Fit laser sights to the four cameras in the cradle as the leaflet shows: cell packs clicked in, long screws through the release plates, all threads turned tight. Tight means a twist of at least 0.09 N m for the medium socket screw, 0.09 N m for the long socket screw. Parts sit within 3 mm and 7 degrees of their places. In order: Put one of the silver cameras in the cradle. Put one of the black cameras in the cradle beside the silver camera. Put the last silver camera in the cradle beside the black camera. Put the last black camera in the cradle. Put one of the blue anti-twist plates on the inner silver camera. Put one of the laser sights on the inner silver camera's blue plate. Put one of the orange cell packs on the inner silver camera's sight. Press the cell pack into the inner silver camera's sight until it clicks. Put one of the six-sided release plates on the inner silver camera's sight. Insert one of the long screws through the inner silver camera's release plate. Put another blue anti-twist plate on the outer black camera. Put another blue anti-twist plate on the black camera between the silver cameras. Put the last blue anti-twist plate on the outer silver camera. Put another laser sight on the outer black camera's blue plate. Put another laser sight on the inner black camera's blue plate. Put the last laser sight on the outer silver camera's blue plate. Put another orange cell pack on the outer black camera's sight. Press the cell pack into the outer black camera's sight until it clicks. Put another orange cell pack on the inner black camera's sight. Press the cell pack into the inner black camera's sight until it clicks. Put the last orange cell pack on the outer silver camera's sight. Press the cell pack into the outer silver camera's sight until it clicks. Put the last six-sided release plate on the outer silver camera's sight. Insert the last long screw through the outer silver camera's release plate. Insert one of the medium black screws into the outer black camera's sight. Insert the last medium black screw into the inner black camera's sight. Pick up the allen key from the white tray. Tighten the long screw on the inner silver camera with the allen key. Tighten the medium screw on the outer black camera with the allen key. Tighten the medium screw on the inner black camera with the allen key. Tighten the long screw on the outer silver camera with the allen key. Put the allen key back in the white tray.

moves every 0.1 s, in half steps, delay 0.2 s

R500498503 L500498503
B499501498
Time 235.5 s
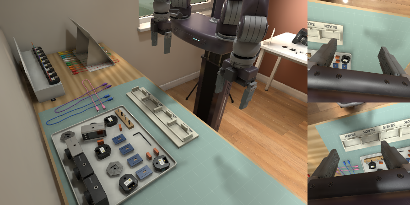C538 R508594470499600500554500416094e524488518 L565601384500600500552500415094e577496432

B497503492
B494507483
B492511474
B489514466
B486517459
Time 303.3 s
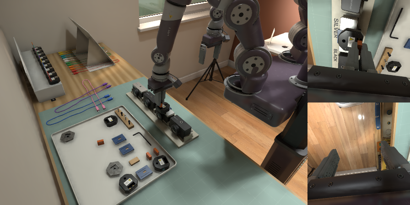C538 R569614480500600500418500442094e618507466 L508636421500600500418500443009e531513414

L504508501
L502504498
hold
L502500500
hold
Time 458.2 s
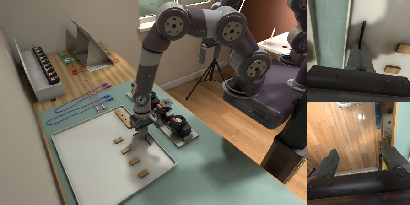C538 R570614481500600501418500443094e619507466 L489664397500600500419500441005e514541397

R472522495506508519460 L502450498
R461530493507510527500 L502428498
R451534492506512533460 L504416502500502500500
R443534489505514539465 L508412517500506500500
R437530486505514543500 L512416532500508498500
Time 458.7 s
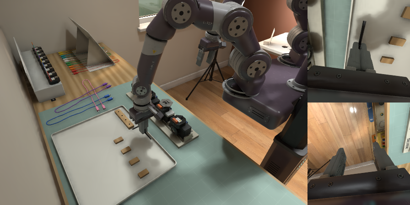C538 R562619480485599505415490448054e617509465 L490652397500600500419500441005e518533397

R447520486501512538500 L516440538500510498500
R460510485500508532500 L515466540500510500500
R465508486501508528500 L515476540500510500500
R467508486501508526500 L517478538502512498500
R473506487499506524500 L516480538502512500500
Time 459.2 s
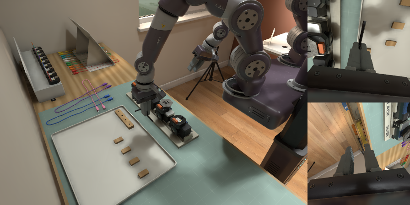C538 R548626476455589509418462457027e611514464 L493636406500600499414499448005e529519403

R479502487498504520500 L516486534500510500500
R481500488496504520500 L516488534500508500500
R482500484494502519500 L514488534502508500500
R482500486496502520500 L514488534502510500500
R483500492498504518500 L514488534500510500500
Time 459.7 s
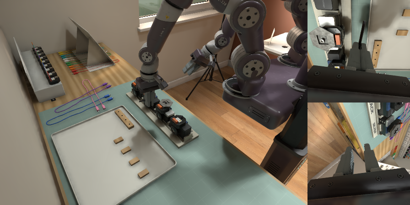C538 R541627472438578510425445463027e607518462 L497632416500600499410500457005e533516408

R479498487495506526500 L520482549500514500500
R469492472489508541500 L531472578500522500500
R464486461486508553500 L540466602502528500500
R469480458481506554500 L543464610502530498500
R477474457479502554500 L542466606502528498500
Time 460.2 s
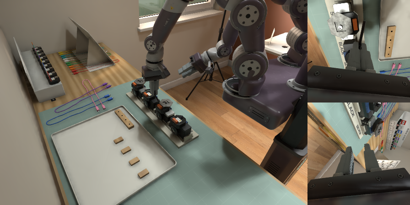C538 R533627466420559509441424472027e602525460 L502627432499600499404499472005e539513416

R489474458480500550500 L535470593502524498500
R499474462478498546500 L537474577502520498500
R504474464479496540500 L544478556502516498500
R510478469482496536500 L546482538502510500500
R511480475486496529500 L542488517
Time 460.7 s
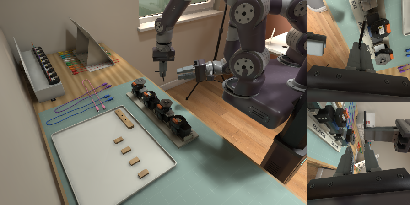C538 R529620455402519502481402491027e595539455 L513619456500600499400500494005e548510427

R510484483489498521500 L532494506
R507492491 L516496502
Re542510501
Re544506505 L502498498500502500500
Re544506505
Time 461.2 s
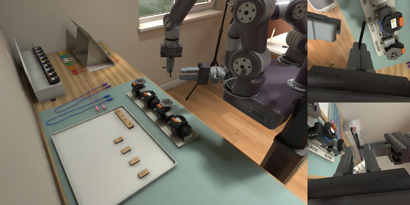C538 R531617450400500499500400501027e593547452 L521617460500600500400500497005e553508428

Re544506505
Re544504505
Re544504505
Re544506505 L502498500
Re544504505
R504496500
hold
Re544506503
hold
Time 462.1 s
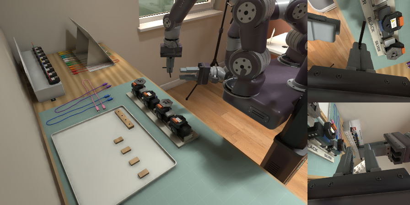C538 R531617451400500499500400501027e593547452 L520617460500600500400500498005e553508428

hold
R482500496500498502500
R461500491
R451502492
R451502492
R458500495
R470498498
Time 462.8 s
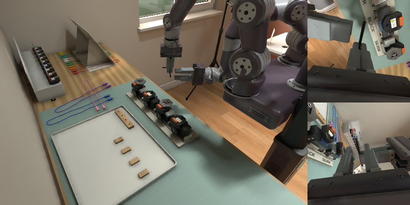C538 R523617449400499498501400501027e591549451 L520617460500600500400500498005e553508428

R486498500
hold
hold
R502498500500500500474
hold
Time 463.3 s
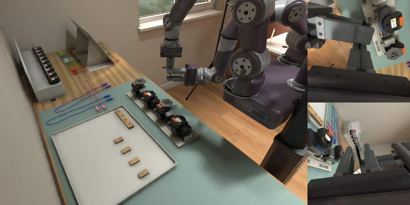C538 R516617449400499498501400501027e590550451 L520617460500600500400500498005e553508428

hold
hold
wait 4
L504498500500500500517
hold
hold
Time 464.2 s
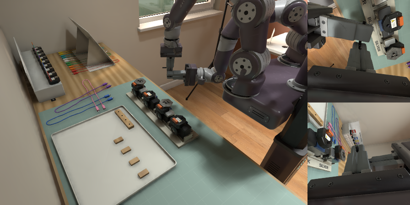C538 R516617449400500498500400501004e590550451 L520617460500600500400500498005e553508428

L502498498
L502484498
L502460500
R504498498510500499500 L504440498500496500500
R504498498528500499500 L504424497500490500500
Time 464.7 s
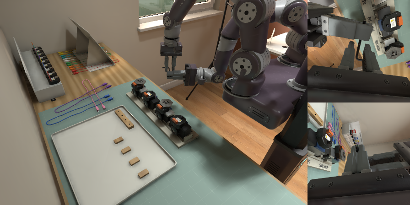C538 R516617449400500498500400501004e590550451 L520615460500600500400500498022e554507427

R502498498546498500500 L503432494500476500500
R502498498560498501500 L503458490500456500500
R502496500574500501500 L501476488500436500500
R502498500583500500500 L502484484500424500500
R502498500587500500500 L504486482500418498500
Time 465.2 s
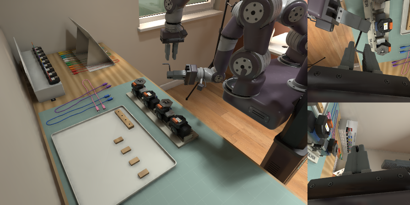C538 R516617449400500497501408461004e590550451 L521600459499600500404499472022e561502420

R504498500586500502500 L504486482500416498500
R504498498582498502500 L504486482500418500500
R502498498581500500500 L504486482500416500500
R502498500568500500500 L504486484500424500500
R504498500554500501500 L504488486500434500500
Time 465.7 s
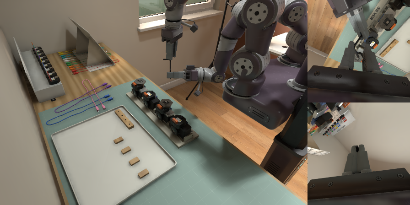C538 R516617449400500497503465406004e590550451 L521596454500600500452500412022e563500416

R504498500536500500500 L503490488500448500500
L503494492500464500500
R502498498502500500500 L502496496500480500500
L502496498498492500500
hold
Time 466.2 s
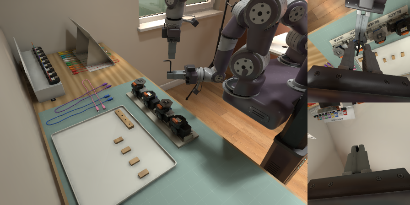C538 R516617449400501498502500400004e590550451 L521594451500600500501500400022e566499414

hold
L502518498500504500500
L500540496502506498500
L500550498
L500552498
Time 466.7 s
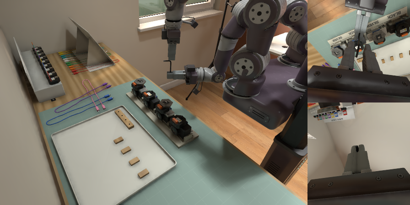C538 R516617449400501498502500400004e590550451 L521597451500600500501500400022e565500414

L502546498500500502500
L504536498
L504518498
hold
hold
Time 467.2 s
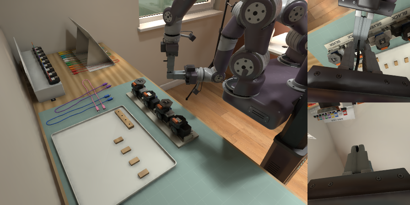C538 R516617449400501498502500400004e590550451 L520610450501600500500500400022e558503419

L502496500500500500478
hold
L504498500
hold
hold
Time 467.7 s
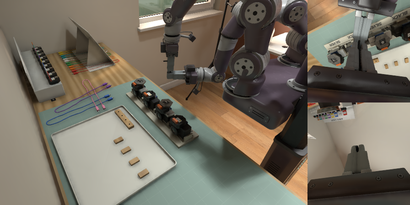C538 R516617449400500497503500400004e590550451 L520610450501600500500500400008e558503419

hold
hold
hold
R502498500500500500522
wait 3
R510498499500500500524
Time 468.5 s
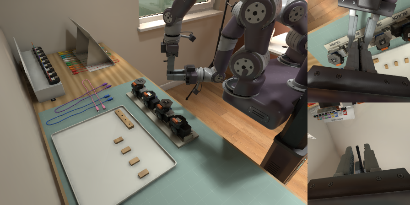C538 R516617449400500497503500400026e590550451 L520610450501600500500500400008e558503419

R524498499
R536496500
R546498502
R542498501
R530498500
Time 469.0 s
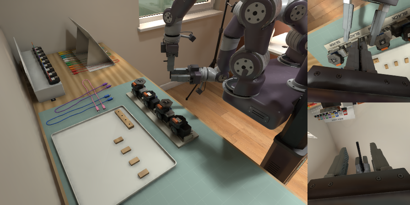C538 R521617449400501497503500400050e591549451 L520610450501600500500500400008e558503419

R518498498
R510498499
hold
hold
R501500522502506500500 L501502490500474500500
R498500548502510500500 L499504478500446502500
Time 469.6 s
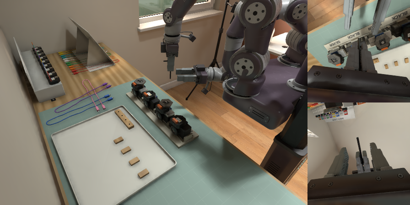C538 R527617449400501497503500400050e592548451 L520610450501600500500500400008e558503419

R498500570500514502500 L496508469500422502500
R502498587500518502500 L494510463500404500500
R505498595500522500500 L495512459500398500500
R508498600500524500500 L495512459498396502500
R512498596500522500500 L495510459498396502500
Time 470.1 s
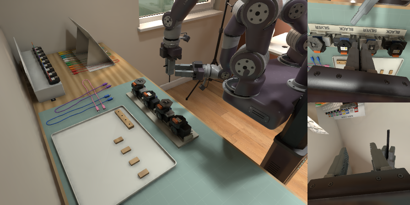C538 R526617464400500508492500400050e592549459 L519612444500600501554500416008e557503417

R515498590500520500500 L497510459500396502500
R515498574500516500500 L497512459500396502500
R513498556500514500500 L495512459498398500500
R509498529 L494510463500406500500
L496510469500420502500
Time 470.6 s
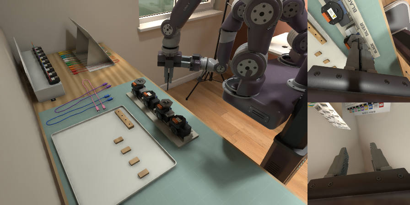C538 R528618489404500526474500404050e594549472 L517616433500600500600500501008e556504413

L500518480498446502500
L501526490498472500500
R502498500 L502516496
L502504498
hold
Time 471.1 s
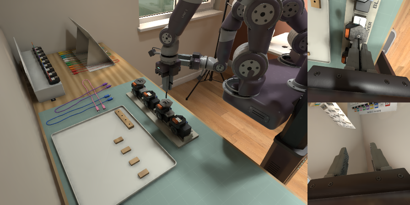C538 R529618493405500530470501405050e595549473 L515621426500600499580500560008e551506412

hold
hold
hold
L502502500502524500500
L502506500502550500500
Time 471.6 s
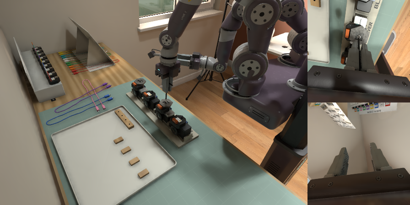C538 R529618493405500530470501405050e595549473 L515622426500600499579500561008e551506412

L502506498502558502500
L502506500502554502500
R504498500 L504506500500534500500
L502504500
L502506500
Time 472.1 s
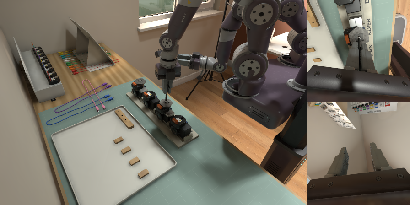C538 R529618493405500530470501405050e595549473 L515624426500600501598500522008e550507412

L504508498
L504506498
L504504498
hold
hold
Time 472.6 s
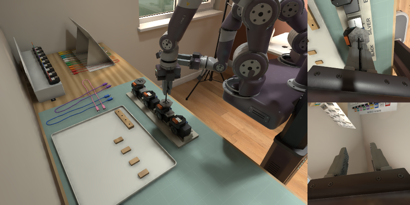C538 R529618493405500530470500405050e595549473 L515625426500600500598500520008e548508413

L504490500
L504476500
L502478500
hold
hold
hold
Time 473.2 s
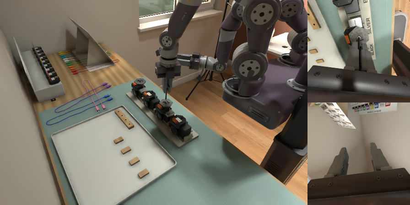C538 R529618493405500530470500405050e595549473 L515622426500600500598500520008e551506412

L502506498
L504514497
L504512497
L502506498
L502506498
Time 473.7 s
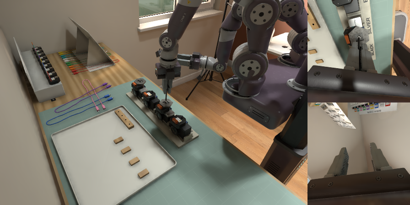C538 R529618493405500530470500405050e595549473 L515624425500600500598500520008e549507412

L504508498
hold
hold
L502500500
hold
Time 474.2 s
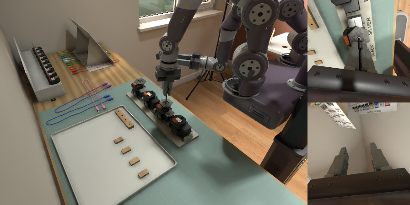C538 R529618493405500530470500405050e595549473 L515626425500600500598500520008e548508413

L502500500500504500500
L502502500500522500500
L502504502502544502500
L502504502502570500500
L502506502500588500500
L502506502500596500500
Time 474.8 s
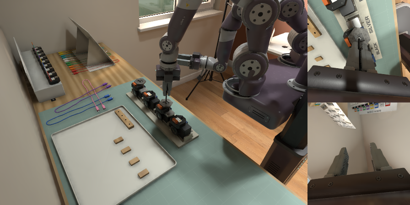C538 R529618493405500530470501405050e595549473 L515626425499600501600501495008e548508413

L506506503500594500500
L506504503500578500500
L504504500500558498500
L504504500500532498500
L504504500500512500500
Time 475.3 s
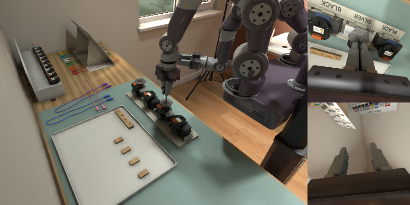C538 R529618493405500530470501405050e595549473 L515626426500600501566501425008e548509413

hold
hold
L504502498500526498500
L504498498500554498500
L504498498500580500500
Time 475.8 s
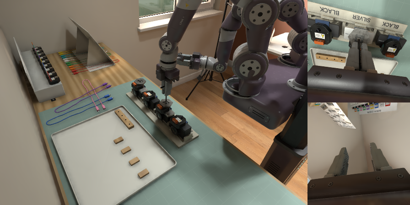C538 R529618493405500530470501405050e595549473 L515626426500600501556501417008e548509413

L504498498500600500500
L504498498500606500500
L504498500500606502500
L502498500500610502500
L502498498498608500500
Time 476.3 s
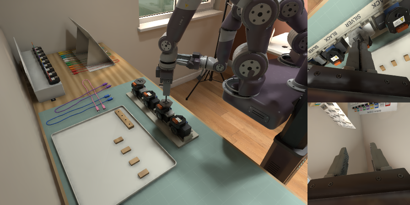C538 R529618493405500530470500405050e595549473 L515626426501600501473501404008e548509413

L502498498498608500500
L502498500500608500500
L502498500500608500500
L502498498500608502500
L502498498500610502500
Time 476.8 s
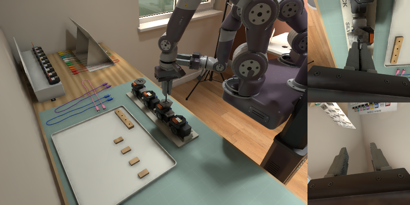C538 R529618493405500530470501405050e595549473 L515626426501600499403501475008e548509413

L504498500500610500500
L504498500500608500500
L502498498500608500500
L502498498500608500500
L502498500500604500500
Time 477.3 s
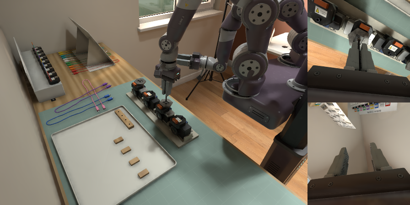C538 R529618493405500530470501405050e595549473 L515626426500600499430501571008e548509413

L504498500500588500500
L504498500500566500500
L504490498500536500500
L502484498500504500500
L502488498500452500500
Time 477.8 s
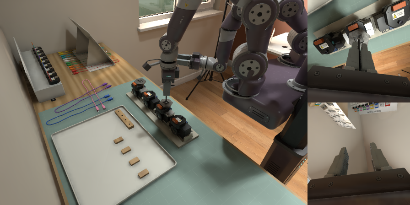C538 R529618493405500530470500405050e595549473 L515626426500600499502501600008e548509413

L502494500500408500500
L502498500500388500500
L502498500500386500500
L504498498500384502500
L504498498500384502500
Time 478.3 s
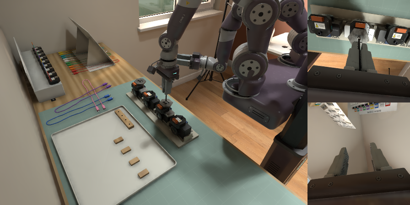C538 R529618493405500530470500405050e595549473 L515625426500600499439501579008e549508413

L504498500500384500500
L502498500500386500500
L502498500500386500500
L502498500502386500500
L502498500502386500500
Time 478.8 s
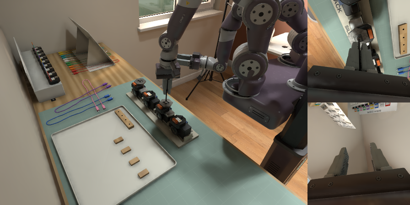C538 R529618493405500530470500405050e595549473 L515625426500600499402500481008e549508413

L504498498500386500500
L504498498500384500500
L502496500500384500500
L502496500500386500500
L502498500502386500500
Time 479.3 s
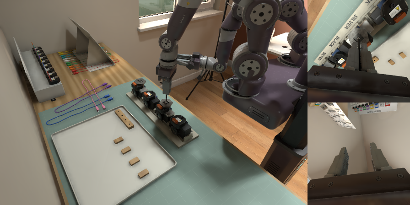C538 R529618493405500530470500405050e595549473 L515625426501600500472500404008e549508413

L502498500502386500500
L502498498500386500500
L504498498500386500500
L504498500500386500500
L502498500500386500500
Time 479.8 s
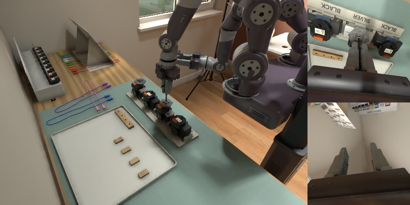C538 R529618493405500530470501405050e595549473 L515624426500600501573500432008e549508412

L502498500500386500500
L502498498500386502500
L502498498500394502500
L504498500500434500500
L504498500500478500500
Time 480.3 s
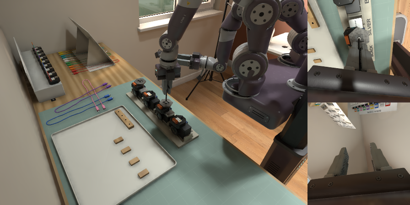C538 R529618493405500530470500405050e595549473 L515625426499600500594501533008e549508412

hold
hold
L500500500
L500502500
L502506498500500498500
L502508498
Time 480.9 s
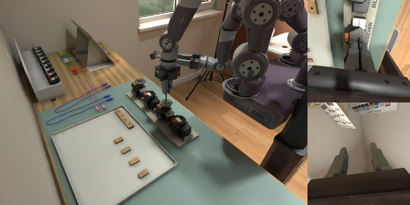C538 R529618493405500530470500405050e595549473 L515625426499600500586500551008e549508413

L502506500
hold
hold
L504498500500526502500
L504496500500556502500
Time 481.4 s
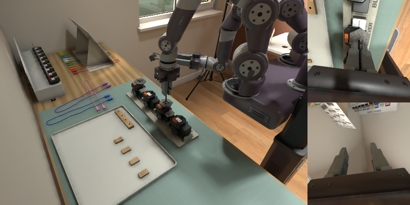C538 R529618493405500530470500405050e595549473 L515626426500600500586500551008e547509413

L502496498500584500500
L502496498500604500500
L504498498500612500500
L504498500500614500500
L504498500500612500500
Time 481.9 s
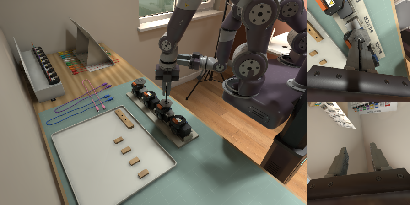C538 R529618493405500530470500405050e595549473 L515626426500600500598500482008e548509413

L502498498500614500500
L502498498500614500500
L502498500498612502500
L504498500500614502500
L504498498500614500500
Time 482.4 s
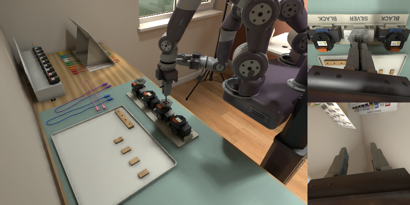C538 R529618493405500530470500405050e595549473 L515626426500600500529500404008e548509413

L502498498500614500500
L502498500500614500500
L502498500500614500500
L502498498500616502500
L502498498500614502500
